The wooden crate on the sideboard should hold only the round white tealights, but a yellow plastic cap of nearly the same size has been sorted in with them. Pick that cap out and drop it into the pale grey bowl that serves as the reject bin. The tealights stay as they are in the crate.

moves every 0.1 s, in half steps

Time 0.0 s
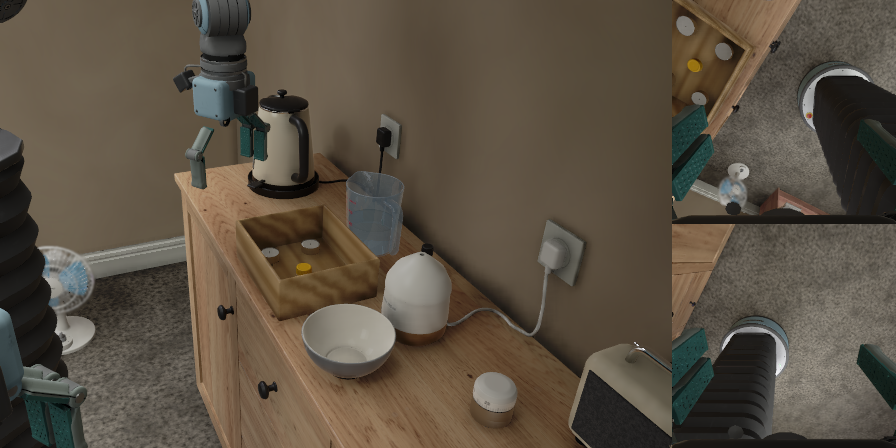C528 R447590316500600500452500412120e397551343 L464596466500600500452500412120e441493498

L500500500500500500483
L506504514499498498500
L518510537496496493466
L530520561493494489500
L537528580491492487471
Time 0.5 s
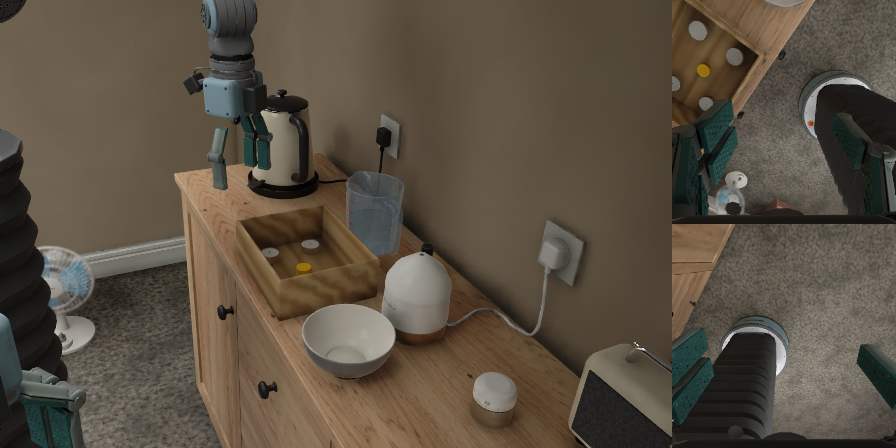C528 R447590316500600500452500412120e397551343 L469599474505600496455498411084e438501511

L545536588494492486500
L551546588498490487473
L553554583500490487500e457644554
L549558573502490488500e467618528
L543572567500490487500e478572512
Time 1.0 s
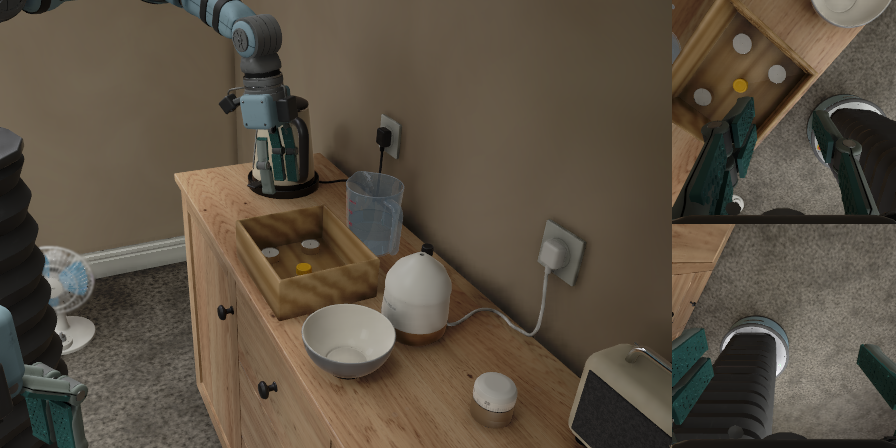C528 R447590316500600500452500412120e397551343 L481611495515598491462497408051e425536532

L532582566498490487500e483548507
L531592565496490486500
L532594560497490489500
L530600547502490492500
L525606535504490495500
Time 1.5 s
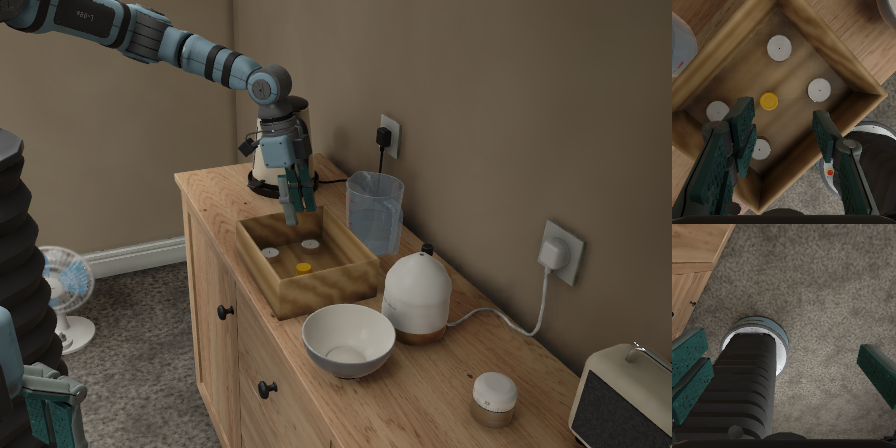C528 R447590316500600500452500412120e397551343 L489635509523597489469496405051e419561529

L520604523506490495500
L514596515505490497500
L508580509507490498500
L503566505505492497500
L501544504505494497500
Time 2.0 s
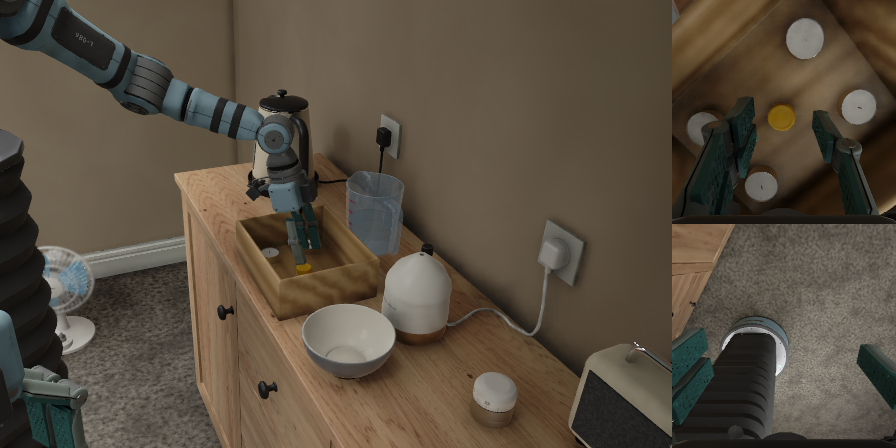C528 R447590316500600500452500412120e397551343 L492657512524597492476498403051e421579514

L499520502
hold
hold
L498502499
L498514501
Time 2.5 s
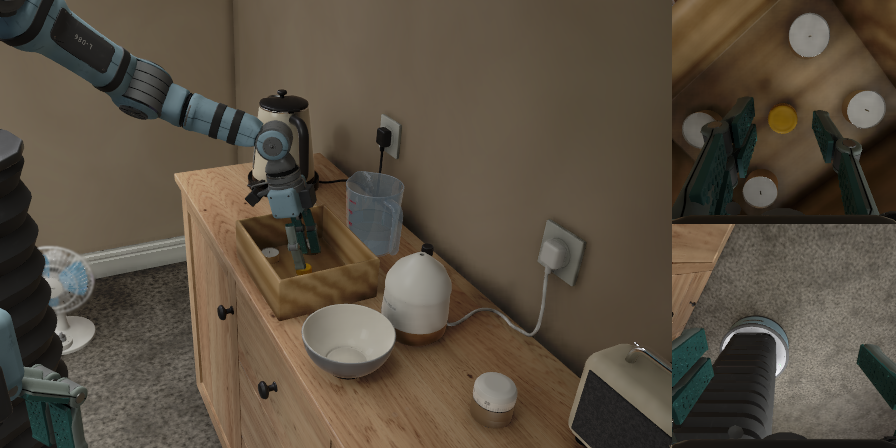C528 R447590316500600500452500412120e397551343 L492658512525597494477500403051e421580513

L499528502
L499526502
L500518500500500500477
L501508502
L500504500
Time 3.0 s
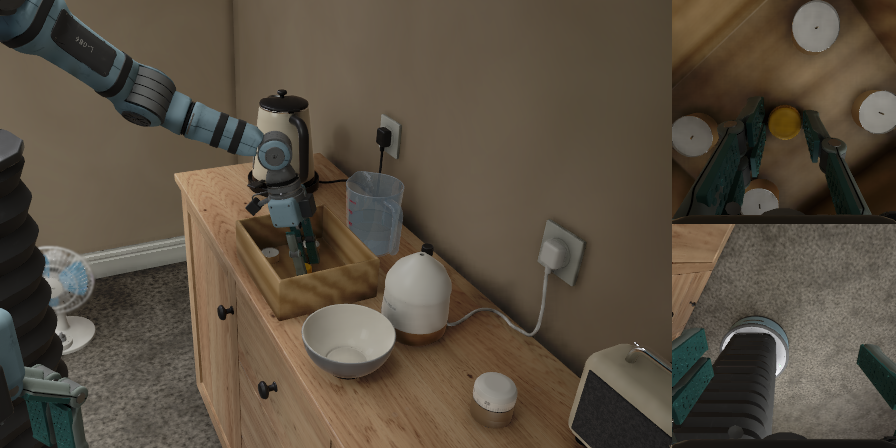C528 R447590316500600500452500412120e397551343 L492663513525597494477500403034e423582509

hold
hold
hold
L500478500500500500496
L501452496
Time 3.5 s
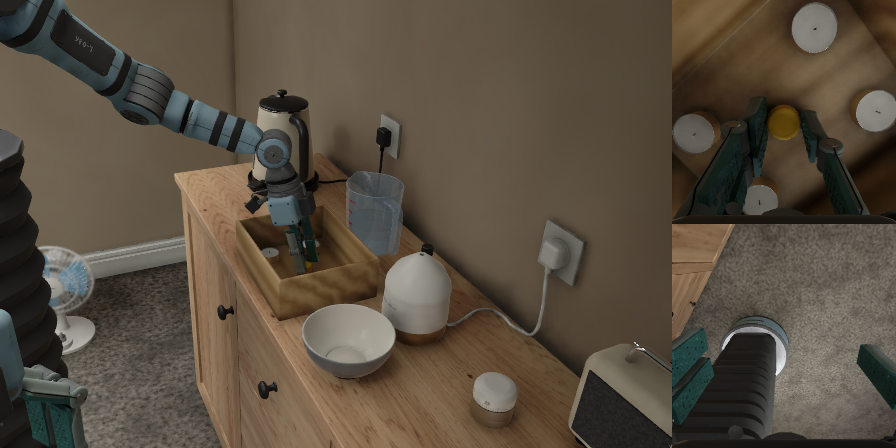C528 R447590316500600500452500412120e397551343 L492661513525597494477500403031e422582510

L505420485
L507404469498500499500
L512402447498500499500
L515416427499500498500
L523434409
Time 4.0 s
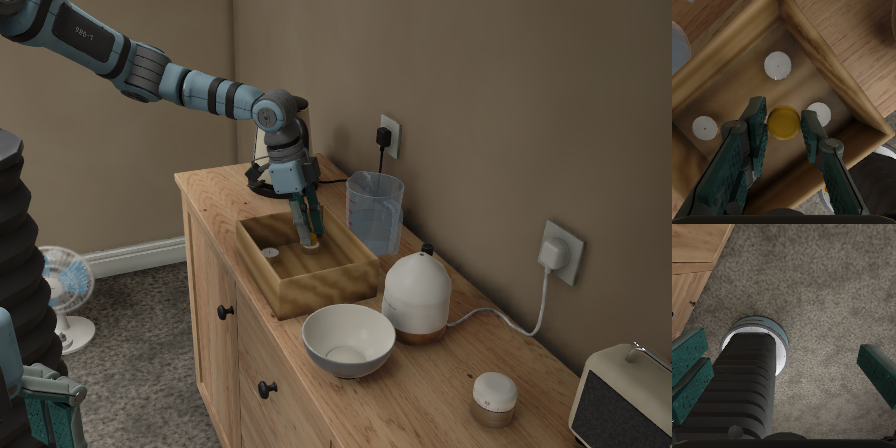C528 R447590316500600500452500412120e397551343 L494639501527596496477502403031e421575519

L527456397497502497500
L531472390
L529486388499500496500
L530500386499500496500
L529510390500500494500
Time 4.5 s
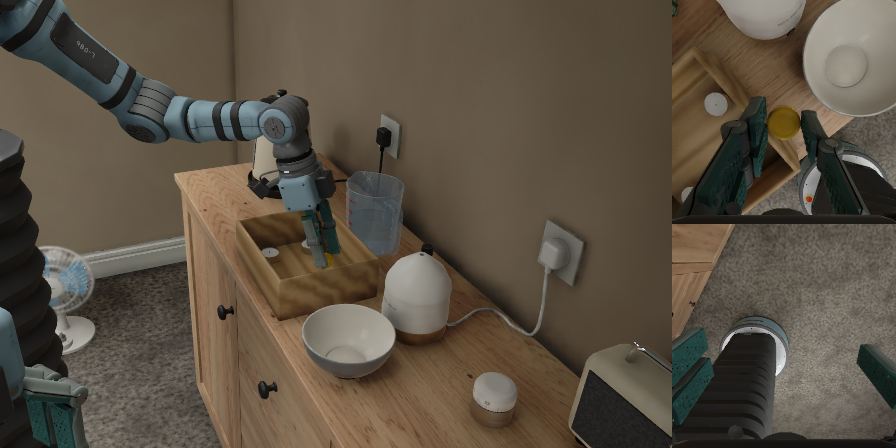C528 R447590316500600500452500412120e397551343 L502635473529596494477501403031e428585499

L530524394
L530538398500500494500
L533558412
L529572429500498494500
L525576451
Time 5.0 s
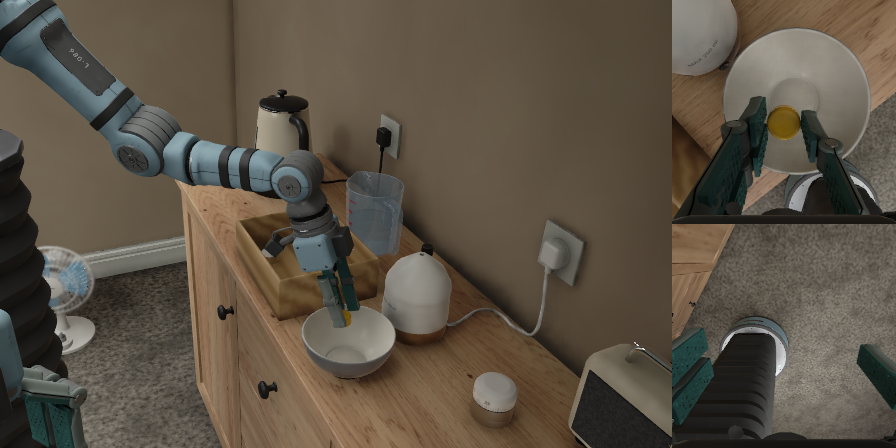C528 R447590316500600500452500412120e397551343 L510648450531595495477502403031e434588472

L518568474500500494500
L509552490
L505540497
L504522501
hold
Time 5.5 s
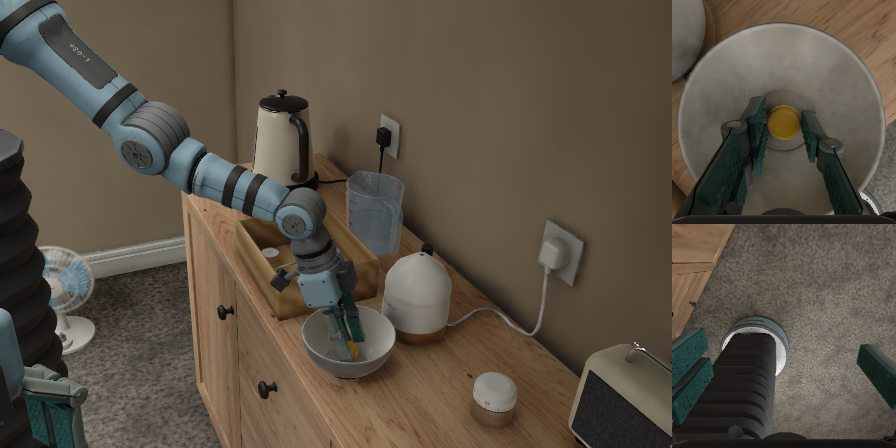C528 R447590316500600500452500412120e397551343 L512659448533594494477502403031e438583464

hold
hold
hold
hold
hold
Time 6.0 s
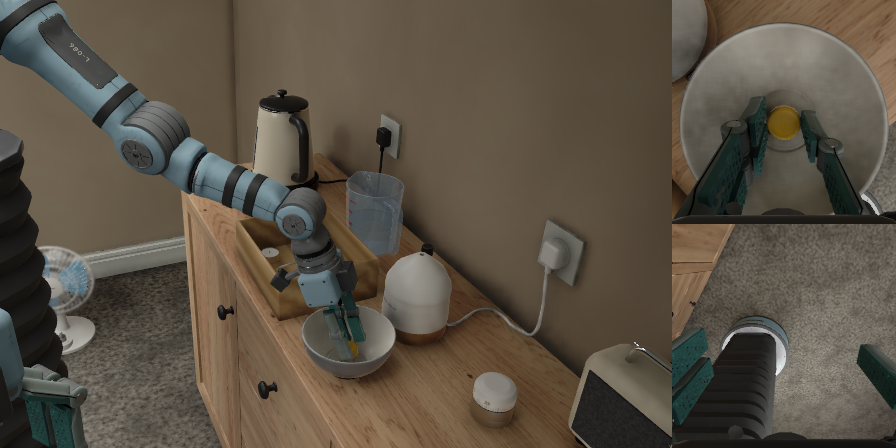C528 R447590316500600500452500412120e397551343 L512659448534594494477502403031e438583464

L498500501
hold
L499500502
hold
hold
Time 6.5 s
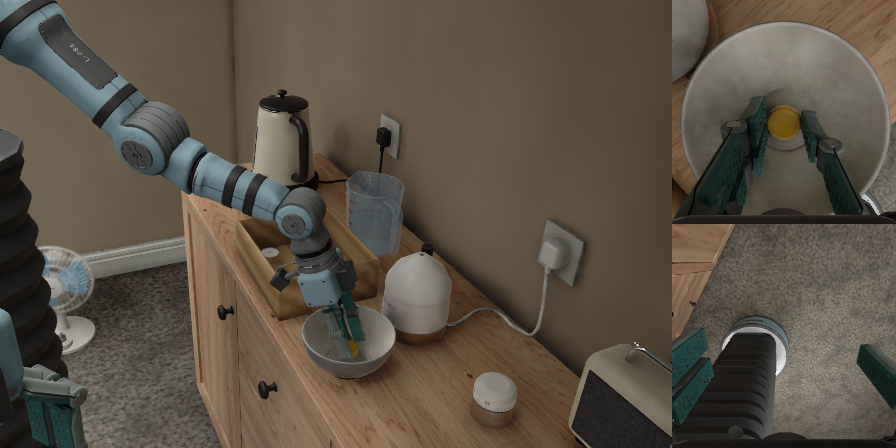C528 R447590316500600500452500412120e397551343 L512659448534594494477502403031e438583465

L500498500500500500512
L498494499
L496476501
L491456502
L484428504
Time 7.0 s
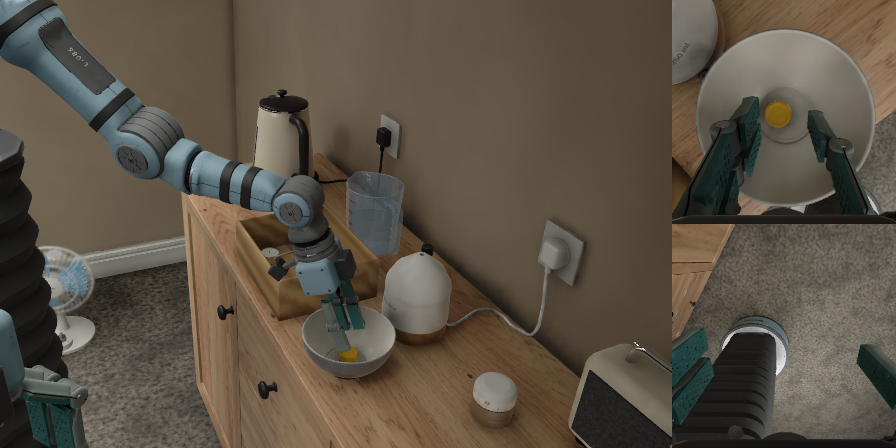C528 R447590316500600500452500412120e397551343 L511652448534594495477503403043e435586467

L476408503498500499540
L472402504500500500540
L472412504499500502535
L475428505
L480444504
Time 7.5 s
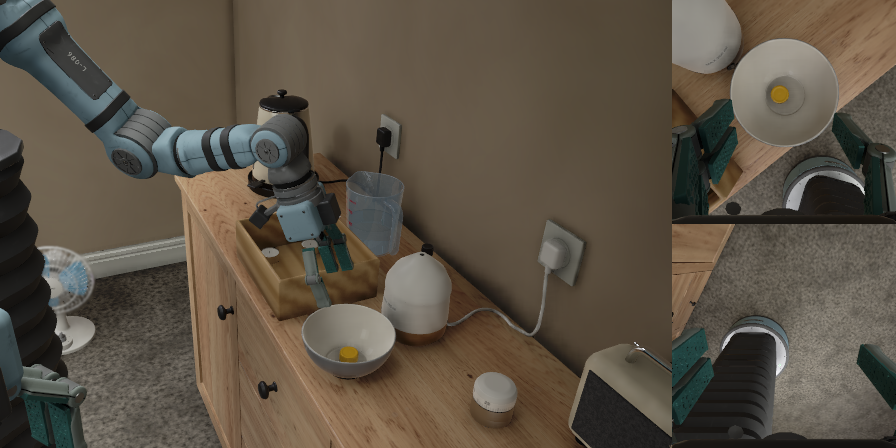C528 R447590316500600500452500412120e397551343 L504630450535594494478502403085e430590475

L489468503
hold
hold
hold
hold
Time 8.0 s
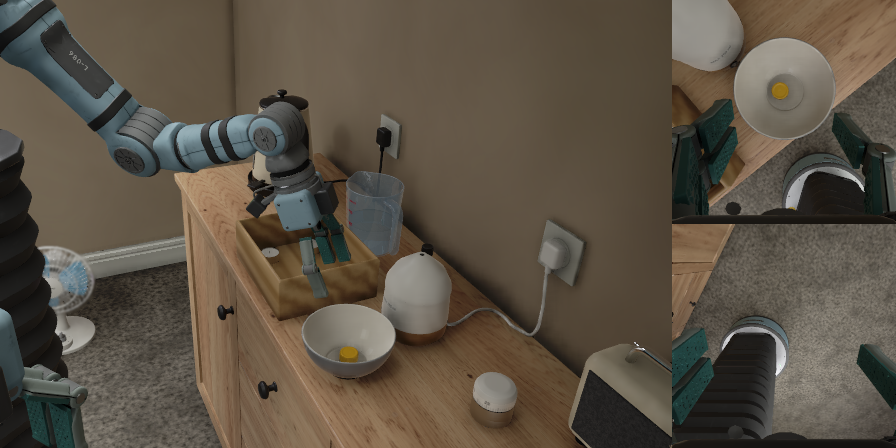C528 R447590316500600500452500412120e397551343 L503628450534594494477502403085e431590477

hold
hold
hold
L501498498
hold
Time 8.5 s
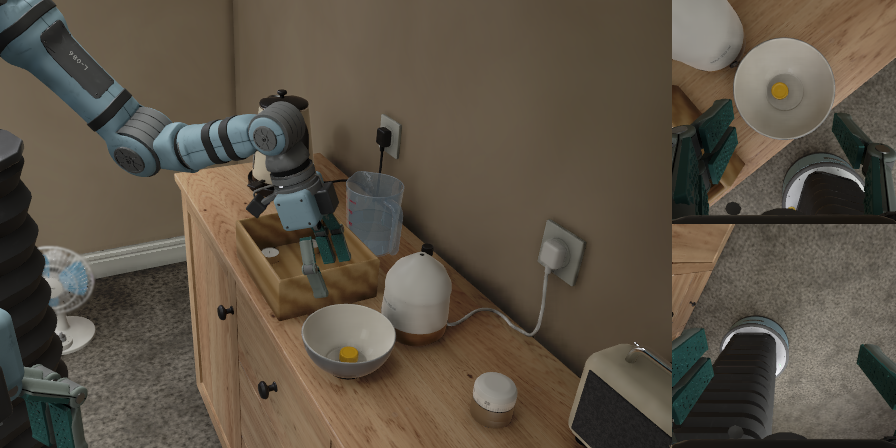C528 R447590316500600500452500412120e397551343 L503627450534594494477502403085e431590476

hold
hold
hold
hold
hold
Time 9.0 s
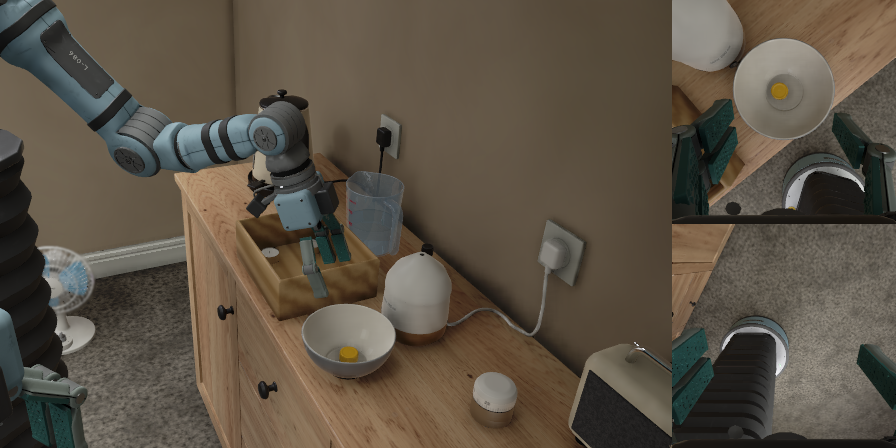C528 R447590316500600500452500412120e397551343 L503627450534594494477502403085e431590476

hold
hold
hold
hold
hold
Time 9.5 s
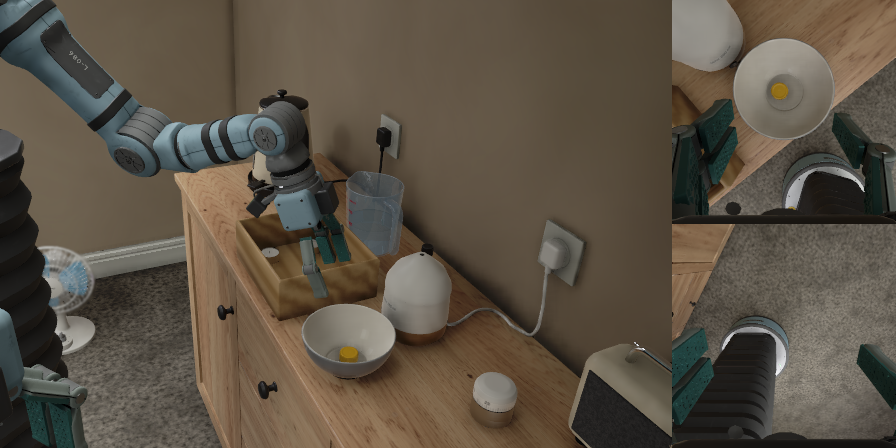C528 R447590316500600500452500412120e397551343 L503627450534594494477502403085e431590476

hold
hold
hold
hold
hold
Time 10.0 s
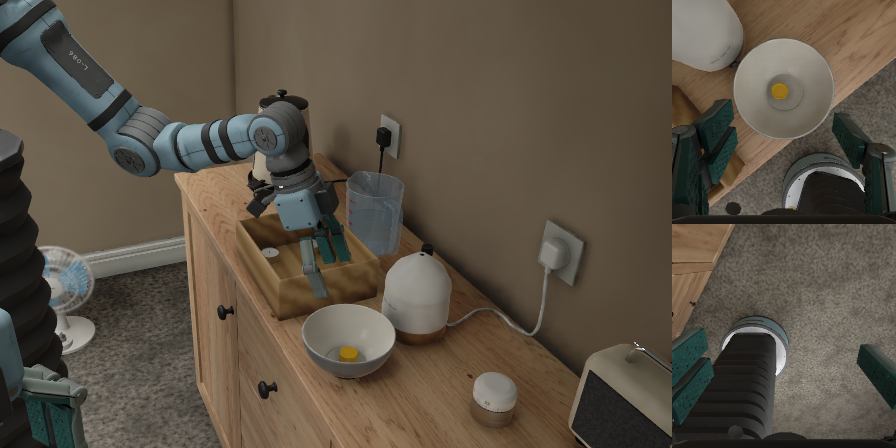C528 R447590316500600500452500412120e397551343 L503627450534594494477502403085e431590476

done
